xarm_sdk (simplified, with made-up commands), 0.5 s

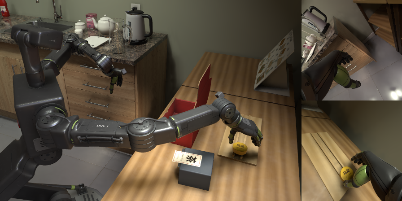R 711 -432 73, 12 14 -98, 94 -35 7, 74, tips 15 5 125, 21 95 127, 4 93 125, -12 94 122, -28 94 107. L 416 261 33, -7 11 -99, -73 -68 -2, 75, tips 15 -2 125, 21 -92 126, 4 -92 126, -13 -93 122, -28 -94 108. Base. Camera 27 -1043 755, 36 78 -51, 91 -42 1
right.set_servo_cartesian([711.0, -431.9, 73.2, 176.2, -10.0, 70.3])
right.set_gripper_position(659)
right.move_thumb(14.9, 4.5, 125.2)
right.move_index(20.8, 95.1, 126.7)
right.move_middle(4.1, 92.7, 125.3)
right.move_ring(-12.3, 94.5, 121.6)
right.move_little(-27.9, 94.5, 107.0)
left.set_servo_cartesian([416.2, 261.4, 33.1, -178.6, 7.3, -47.0])
left.set_gripper_position(668)
left.move_thumb(14.7, -1.8, 124.6)
left.move_index(21.4, -92.1, 125.7)
left.move_middle(4.2, -92.2, 125.7)
left.move_ring(-12.5, -92.6, 121.7)
left.move_little(-27.7, -93.7, 107.5)
base.move(0.0, 0.0, 0.0)

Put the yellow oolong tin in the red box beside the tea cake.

right.set_servo_cartesian([712.7, -431.3, 36.5, 176.2, -10.4, 70.0])
right.set_gripper_position(697)
right.move_thumb(14.8, 0.5, 124.3)
right.move_index(20.7, 93.0, 125.9)
right.move_middle(4.1, 93.7, 125.3)
right.move_ring(-12.4, 94.4, 121.6)
right.move_little(-27.0, 92.6, 107.8)
left.set_servo_cartesian([415.8, 261.4, 33.3, -178.6, 7.3, -47.0])
left.set_gripper_position(667)
left.move_thumb(14.8, -2.2, 124.5)
left.move_index(21.3, -91.5, 125.6)
left.move_middle(4.2, -91.6, 125.7)
left.move_ring(-12.5, -92.8, 121.6)
left.move_little(-27.6, -93.9, 108.0)
base.move(-0.1, -0.2, 0.0)
